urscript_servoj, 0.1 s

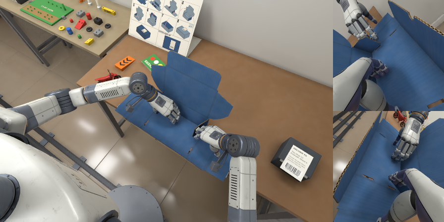R joints 19 39 -20 105 71 -79 -49, 479 -208 824, 5 -1 -100, 26 97 1, 96, tips 15 -12 123, 22 106 124, 4 106 125, -13 107 122, -28 104 102. L joints 41 26 -54 93 67 -65 -46, 512 21 796, 13 -1 -99, -1 100 -1, 81, tips 14 2 124, 20 -95 125, 4 -94 125, -13 -95 122, -27 -96 106. Torso joints 687. Base. Camera 177 -250 1588, 40 31 -86, 55 -83 -5
servoj([0.3264, 0.6879, -0.3503, 1.8372, 1.2336, -1.3851, -0.8485]) # right
rq_move(0) # right
set_thumb([0.015, -0.012, 0.123]) # right
set_index([0.022, 0.106, 0.124]) # right
set_middle([0.004, 0.106, 0.125]) # right
set_ring([-0.013, 0.107, 0.122]) # right
set_little([-0.028, 0.104, 0.102]) # right
servoj([0.7085, 0.4527, -0.9463, 1.6153, 1.1705, -1.1410, -0.7947]) # left
rq_move(40) # left
set_thumb([0.014, 0.002, 0.124]) # left
set_index([0.020, -0.095, 0.125]) # left
set_middle([0.004, -0.094, 0.125]) # left
set_ring([-0.013, -0.095, 0.122]) # left
set_little([-0.027, -0.096, 0.106]) # left
set_torso([0.687])
set_base([0.000, 0.000, 0.0000])

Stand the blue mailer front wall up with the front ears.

servoj([0.3058, 0.6190, -0.4121, 1.9535, 0.9982, -1.3254, -0.6144]) # right
set_middle([0.004, 0.107, 0.125]) # right
set_little([-0.028, 0.105, 0.102]) # right
servoj([0.6992, 0.4492, -0.9534, 1.5913, 1.1680, -1.1327, -0.8106]) # left
rq_move(47) # left
set_thumb([0.015, 0.000, 0.124]) # left
set_index([0.021, -0.093, 0.125]) # left
set_ring([-0.013, -0.096, 0.122]) # left
set_little([-0.027, -0.096, 0.107]) # left
set_base([0.000, 0.000, -0.0004])
